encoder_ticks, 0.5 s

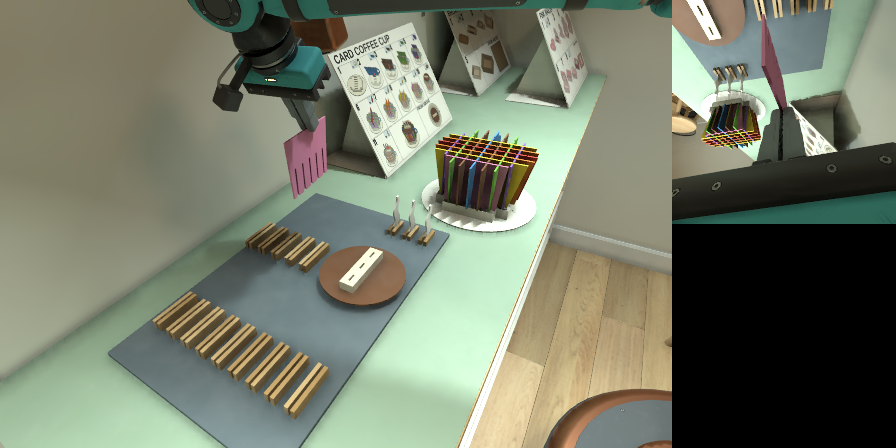R joints 0 11 81 -29 93 98, 750 -108 245, -8 -49 -87, 99 -15 -1, 2. Camera 502 420 462, 31 -76 -57, -94 -34 -5
2047,2168,2973,1714,3102,3167,2

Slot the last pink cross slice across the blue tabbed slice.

2144,2041,3119,1727,2898,2843,0
